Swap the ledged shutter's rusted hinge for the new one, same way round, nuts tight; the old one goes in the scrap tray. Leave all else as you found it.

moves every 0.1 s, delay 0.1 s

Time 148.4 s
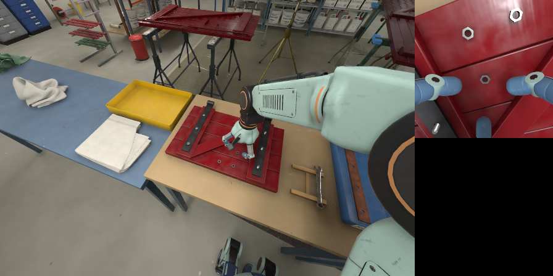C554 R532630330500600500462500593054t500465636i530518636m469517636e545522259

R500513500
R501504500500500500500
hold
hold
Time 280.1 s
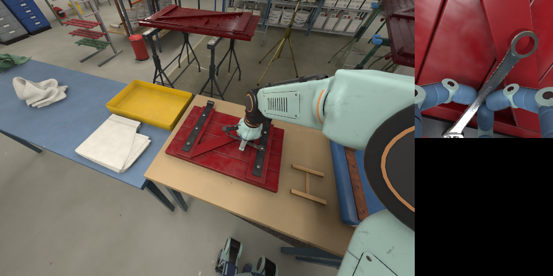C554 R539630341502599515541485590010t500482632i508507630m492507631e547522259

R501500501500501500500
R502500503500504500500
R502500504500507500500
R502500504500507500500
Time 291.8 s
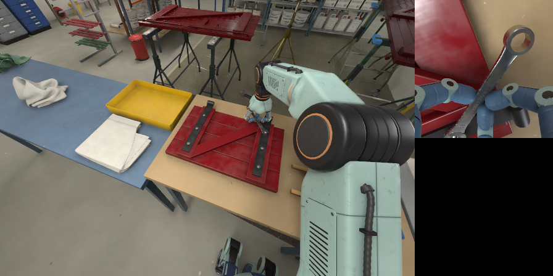C554 R560630372515598510595483526009t500482632i508506629m492506630e550547283

R507500502500507499500
R507500501500507500500
R507500501500507500500
R507500501500507500500
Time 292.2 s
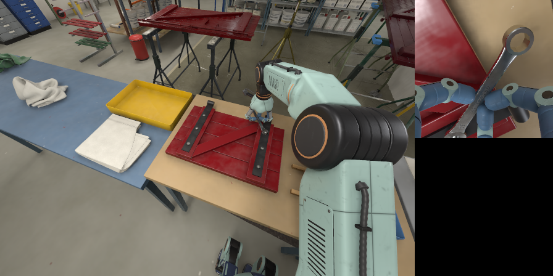C554 R562630373516598508597483517009t500481632i508506629m492506630e551548284

R500500500500499500500
hold
hold
hold
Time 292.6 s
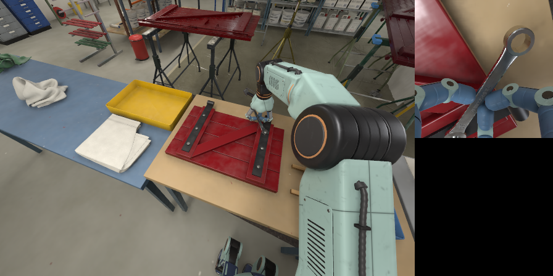C554 R562630373516598508597483516010t500482632i508506629m492507630e551548284

hold
hold
R498500498500495500500
R495500496500491500500
hold
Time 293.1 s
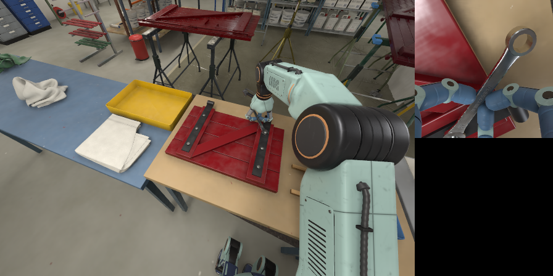C554 R561630372516598509596483520010t500482632i508507629m493507630e551548283

hold
hold
R500499499500499500500
R499499499
R497500500500498500500
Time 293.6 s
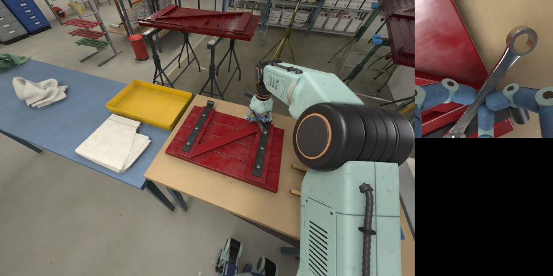C554 R560630372516598510596483524010t500482632i508507629m493507630e550547283

R496500502
R496499505
R495499507
R494500508
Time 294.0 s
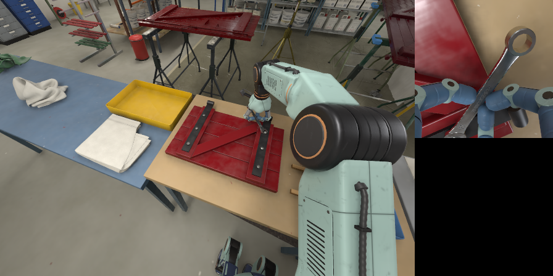C554 R559630374515598510595483525010t500482632i508507630m492507630e550548284

R494500508
R495494508
R497488505500498500500
R504484493502489498500
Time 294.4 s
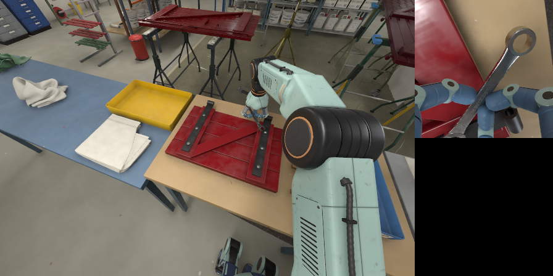C554 R557628377515598510595483526010t500482632i508507630m492507630e548551286

R513483477504479495500
R522483461506469492500
R527484452507462490500
R528485450507460490500
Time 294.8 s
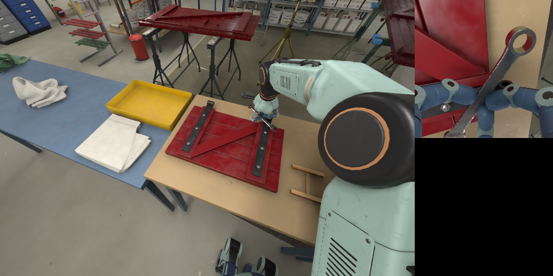C554 R563621366519595523577471557010t500482632i508507630m492507630e551535274

R528487450506461490500
R527491453504463491500
R524494458503466492500
R522497463501469494500
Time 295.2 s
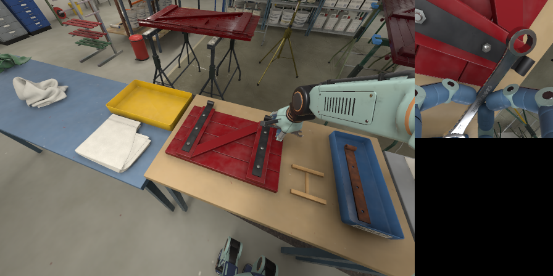C554 R575616345514590542529456585010t500482632i508507630m492507630e555517249

R522499464499470495500
R521501466499471495500
R522504464497469495500
R524507462495466495500
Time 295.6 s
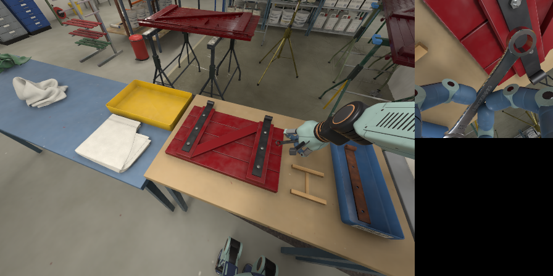C554 R584616329502589545485456588010t500482632i508507630m492507630e557511236

R526509459494464495500
R528512456493461494500
R527514455492461493500
R527515455492461493500
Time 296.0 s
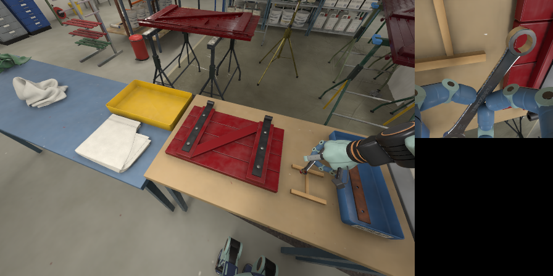C554 R596622307486594531431468565010t500482632i508507630m492507630e562512234

R523516462492467495500
R515518475494478496500
R508522486496488497500
R503526494498495499500
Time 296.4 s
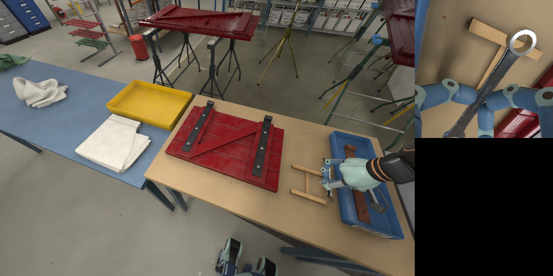C554 R603628295483597519411477540010t500482632i508507630m492507630e566513236

R501526499499498499500
R500523500
R499518500
R499512499
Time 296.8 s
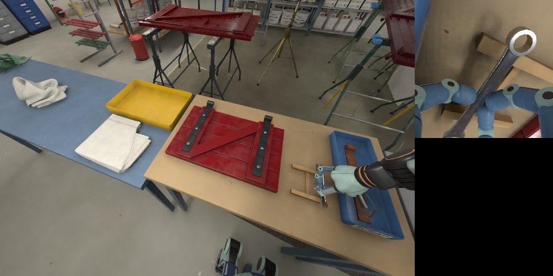C554 R604639294483597517410478538010t500482632i508507630m492507630e571517241

R500507499
hold
hold
hold
Rt500503500i501498501m500498500
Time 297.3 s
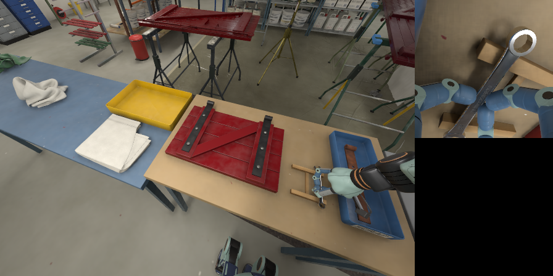C554 R604642294484597517410478538010t500482632i508507630m492507630e573518242

Rt500496506i510503508m491503507
Rt500482512i523510514m481509511
Rt500478511i527514514m475512511
Rt500481507i521512508m478512509
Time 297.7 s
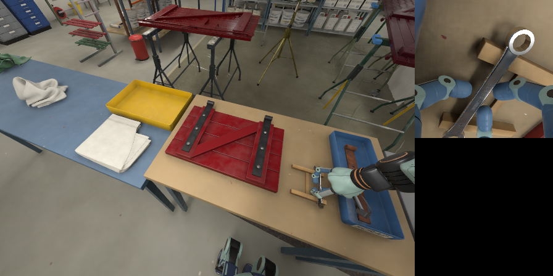C554 R604641294484597517410478538042t500472641i527515643m476514641e573518242

Rt500483504
Rt500482503m494503502
Rt500484501i506503501
Rt500484501i506502501
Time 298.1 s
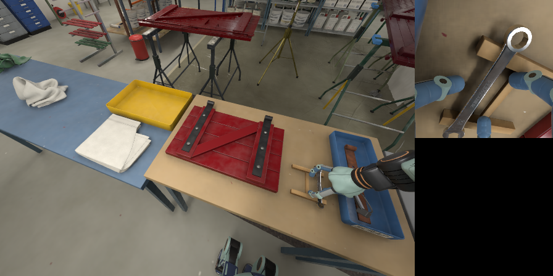C554 R604641294484597517410479538063t500465642i534521645m463521646e572517242

Rt500486502i506502501
Rt500487502i507502501
Rt500486503
Ri508502501
Rt500486504
R500501499t500486504
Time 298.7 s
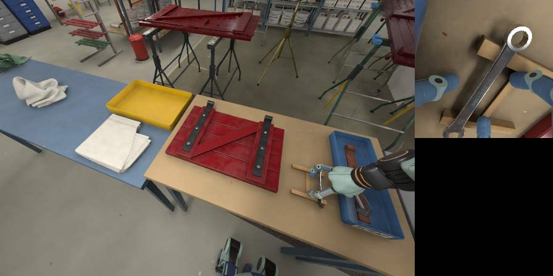C554 R604641294485597517410479538066t500461642i535521645m463521646e572517242

R500491499t500485504i508502500
R500482499i508502500
R500475498t500501501i503501500
R498472495501500498500t500508500i497499500
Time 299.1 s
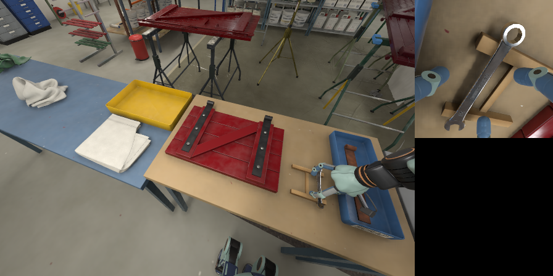C554 R603635294484597517410479538080t500447646i542523646m463521646e569515238

R495466490501500494500t500509500i495498500
R493459484502500491500t500506499
R491454480503501488500
R490453478502501487500
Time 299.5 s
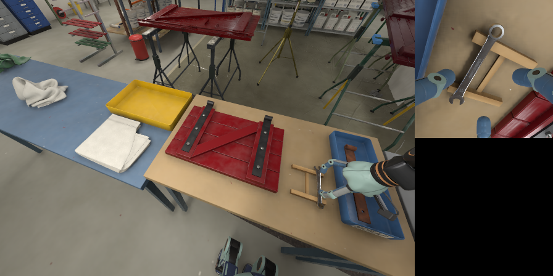C554 R602621290492598519409485538071t500456646i539522646m463521646e559509228

R491453478502501487500
R492457480502501488500
R493466485501501491500
R496479491500500495500
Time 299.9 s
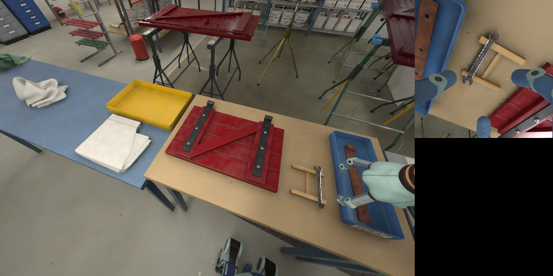C554 R598601280512596523408502539070t500457645i538521646m463521646e540505206

R499490496500500498500
R500498499
hold
hold
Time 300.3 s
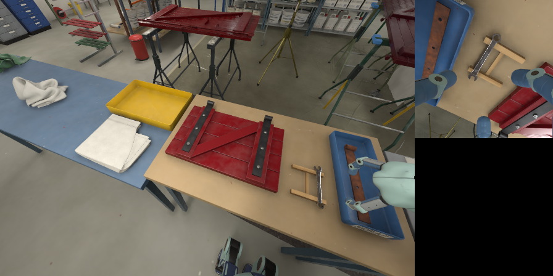C554 R597596278517596524409506540070t500457645i538521646m463521646e536506201

hold
hold
hold
hold
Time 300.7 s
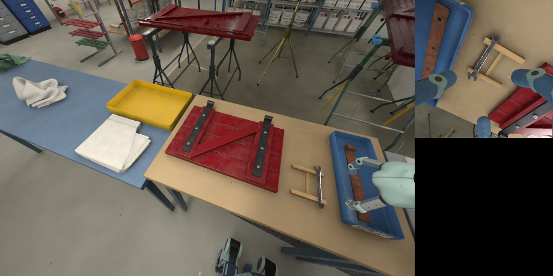C554 R597596278517596524409506540070t500457645i538521646m463521646e536506201

hold
hold
hold
hold
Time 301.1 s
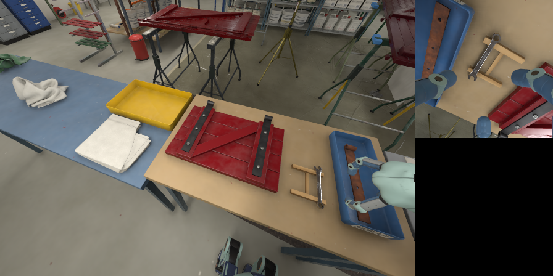C554 R597596278517596524409506540070t500457645i538521646m463521646e536506201

done
